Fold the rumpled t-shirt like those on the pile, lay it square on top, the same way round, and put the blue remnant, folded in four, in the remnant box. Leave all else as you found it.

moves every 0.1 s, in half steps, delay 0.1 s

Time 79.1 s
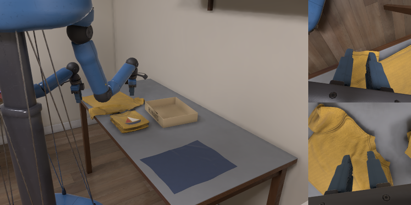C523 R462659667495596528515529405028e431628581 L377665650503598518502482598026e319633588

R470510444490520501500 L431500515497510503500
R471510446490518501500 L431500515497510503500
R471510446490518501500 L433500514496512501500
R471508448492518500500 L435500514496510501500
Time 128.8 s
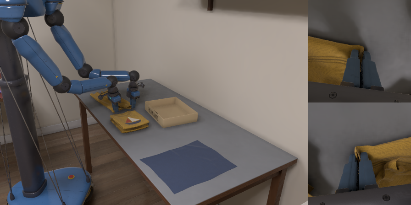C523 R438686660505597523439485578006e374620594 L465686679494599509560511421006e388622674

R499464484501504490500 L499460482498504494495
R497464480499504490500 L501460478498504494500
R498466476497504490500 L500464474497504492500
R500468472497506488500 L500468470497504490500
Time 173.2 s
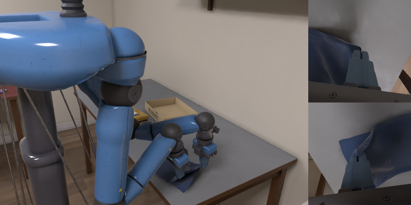C523 R531676474518596519443494582002e469651410 L557676491507599512559506420002e477634501

R499528494492502516500 L501526491490504512500
R500530493491502518500 L501530491489504514500
R498530492491504518500 L498532492489504514500
R495530492491504518500 L498530492490504512500
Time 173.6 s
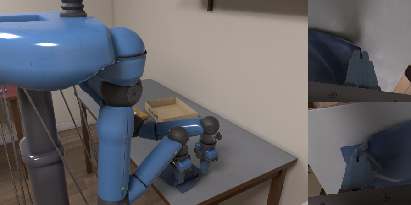C523 R530682473505599513446492584002e472652414 L557683489496600504556506417002e481631502

R495528492492502516500 L498528492491504514500
R497524493491502514500 L498522492493504512500
R499514497495502508500 L499512494
hold
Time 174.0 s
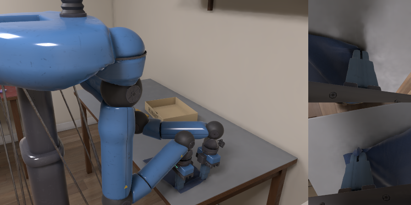C523 R530688472495600507448491585002e475652417 L557687488488599499553506416002e485628502

hold
hold
hold
R503498495500500500528
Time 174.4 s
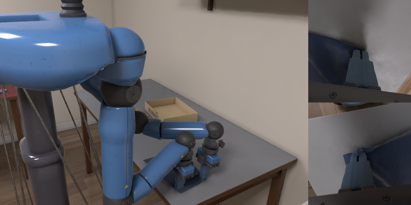C523 R530688472495600507448491585002e475653417 L557687488489599499553506416002e485628502

R506498490
R507498488
R506498487 L500500500
R504498490
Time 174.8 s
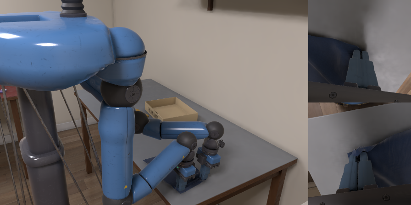C523 R531687469495600508448491585020e474652417 L557687488488599499553506416002e485628502

hold
hold
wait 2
R503502502
R505506503498500499500
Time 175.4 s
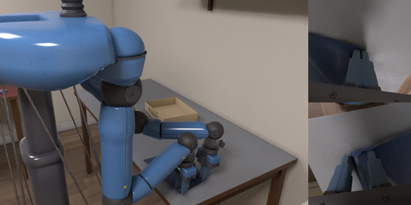C523 R531687469495600507448491585030e475652417 L557687488488599499553506416002e485628502

hold
hold
hold
R500502500
R500504500
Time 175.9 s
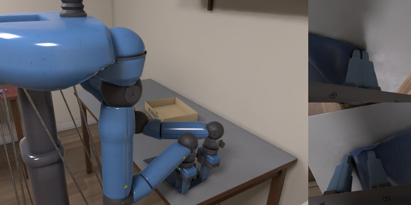C523 R532688469496600507448492585030e475653417 L557687488488599499553506416002e485628502

R497506501
R497506501
R500506500
hold
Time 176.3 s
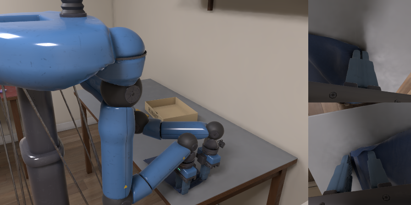C523 R532689469496600507448492585030e475652417 L557687488489599499553506416002e485628502

hold
hold
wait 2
R498506503502498501490
R494506510502498501490
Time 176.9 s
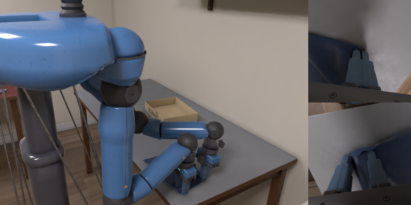C523 R532689469496600506448493585030e475653417 L557687488489599499553506416002e485628502

R490506515502500501490
R489504517502500501490
R490504515502500501490
R494504510502500501490
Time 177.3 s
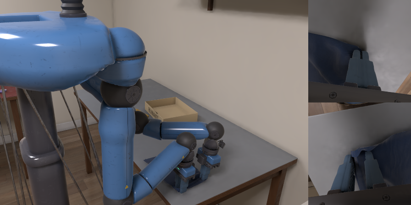C523 R531689471496600506448493585022e475653417 L557688487488599500553506416002e485628502

R496504507502500501490
R499504502502500501494
R500506500502500501494
R500506500500500500494
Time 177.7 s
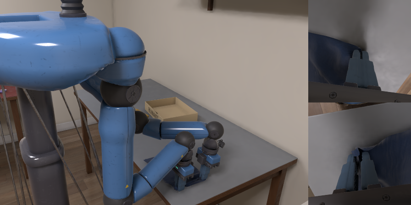C523 R530689472496600507447492585012e475653417 L557687488489599499554506416002e485628502

hold
hold
hold
hold
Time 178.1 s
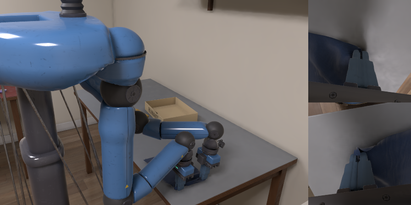C523 R530689472496600507447492585004e475653417 L557687488489599499553506416002e485628502

hold
R499496502503500495500 L501492503502500497500
R501486503505500492500 L501482506504498493500
R500478504507498488500 L500478507506496490500
R500472504509498486500 L499474509507496488500
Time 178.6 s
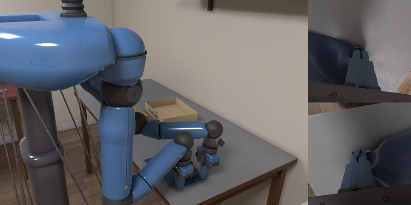C523 R530687473500600509447492584003e473652415 L557685489492600501555505416002e483630502

R500470504507498485500 L499472509507498488500
R501470506507498485500 L502472508507498488500
R501470506509498486500 L501474510509496489500
R500470504509498486500 L502476508509496489500
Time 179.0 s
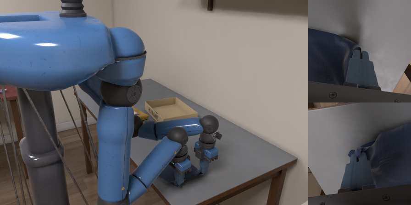C523 R530680474512598516444493583002e471652412 L557679490501600507557505418002e479633502

R500474504507498488500 L502478508506496490500
R500478504506500490500 L500480507505496492500
R501488503 L500488504
hold
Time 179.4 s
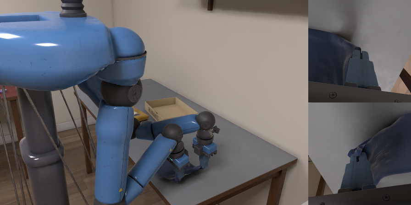C523 R530675475520596521443494582002e469651410 L557674492508599512560505420002e477635502

R500500500 L502500501
hold
L500500500501500498500
hold
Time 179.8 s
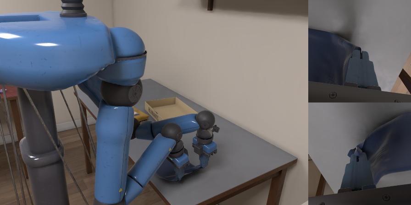C523 R531675475520596521443494582002e469651410 L557674492508599512560505420002e477635502

hold
hold
R506484509500494493500 L505484515502496494500
R514468516501488487500 L507468530502490489500
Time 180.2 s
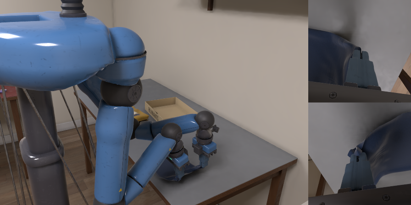C523 R531674475520596521443494582002e470651410 L557674492509599513560505420002e476635502

R516460520501486487500 L506462535501486487500
R517460522501486487500 L507462538502486485500
R518458523501486484500 L509460539505486484500
R521456523502486482500 L509458539505484484500
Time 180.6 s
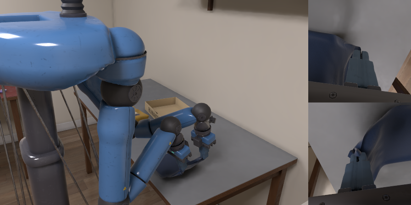C523 R535666480528593524434500575002e474652414 L559665500518597515568499427002e475636504

R521456523503484483500 L508458540503482483500
R523454524502482482500 L508458540503482483500
R523454524499482483500 L506458539502484482500
R522456526499484483500 L506458539500484481500
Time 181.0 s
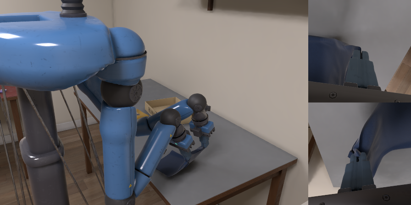C523 R540656485537588530425509566002e479653420 L561655509528594520577491436002e474637507

R523458524499482483500 L506460539497482482500
R524458522497480482500 L504460538494482480500
R524460522496480483500 L503460537491482480500
R524460522495480482500 L501460536491480480500
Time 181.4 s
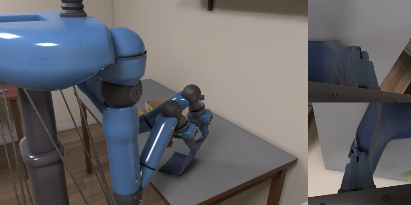C523 R545646491544583534419520555002e484653426 L562646517539590521582477448002e473638510

R526460523495482482500 L501462536491480480500
R524460525495480482500 L500462538491482480500
R526460526496480481500 L501460536491482480500
R527460524496480481500 L501460536492480479500
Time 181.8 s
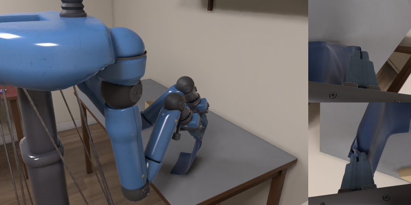C523 R551638496549578538415534540002e490652433 L562637526549585521584461462002e472639514

R526458526495480482500 L500460533492480479500
R526458526495480482500 L499460532491480480500
R526460526495480482500 L500460531490482482500
R527460529493480481500 L500460531490482482500
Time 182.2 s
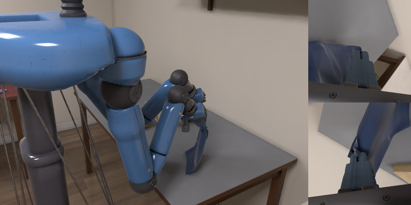C523 R557629502553573543415547525002e496650441 L562628533558578524581446478002e471639516

R527458529491482480500 L500460531487480483500
R525460528490484482500 L498460529487480483500
R525460528492482483500 L497460527487482483500
R525462528492482483500 L498462525487484483500
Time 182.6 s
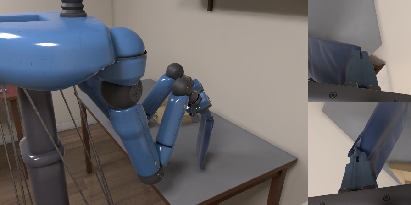C523 R563620509557568546420559510002e502646449 L561620540565572525575434496002e472638519

R525462528492484483500 L499464523489484484500
R525462528492484483500 L498464522489482484500
R522464528492484483500 L498462522488482485500
R522464528493486484500 L499462521488484485500
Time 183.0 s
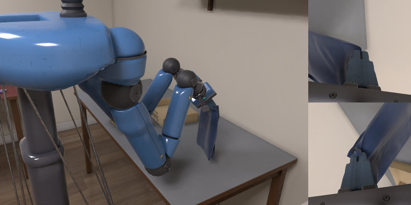C523 R568612515559564549428570495002e508642455 L561611545570566528565425512002e474637521

R523462527493486484500 L502462520491486485500
R523460527492488483500 L503462518491486485500
R522460526492490483500 L504462517490488486500
R522462526493490484500 L504462517490488486500
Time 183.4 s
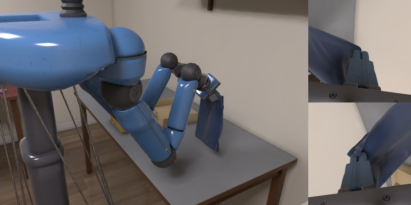C523 R574603521562560551439577484002e513637462 L561603549574560531555420525002e477635524

R522462526493490484500 L504462517492488486500
R519464522494490487500 L503464514493490489500
R510478514496494491500 L502478508495494492500
hold
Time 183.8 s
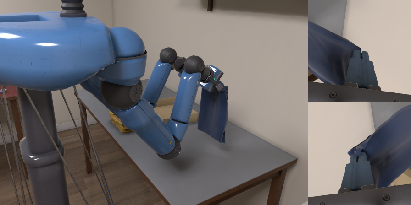C523 R578595526564555553449582476002e517633466 L562595553577555533545417534002e479633525

hold
hold
hold
hold
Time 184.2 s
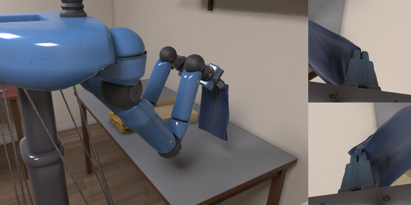C523 R578595527564555553450583476002e516633466 L562595553577554533544417534002e479633525

hold
hold
hold
hold
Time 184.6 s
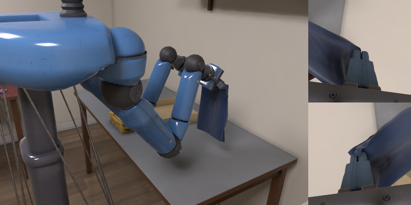C523 R578595527564555553449583476002e516633466 L562595553577554533544417534002e479633525

hold
hold
hold
hold
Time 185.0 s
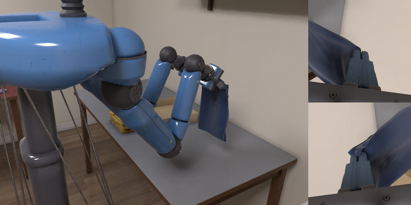C523 R578595527564555553449583476002e516633466 L562595553577554533544417534002e479633525

hold
hold
hold
hold
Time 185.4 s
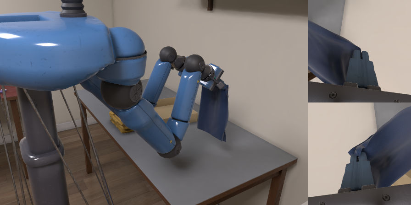C523 R578595527564555553449583476002e516633466 L562595553577554533544417534002e479633525

B500501500
B500506500
B500513500
B500521500
B500529500
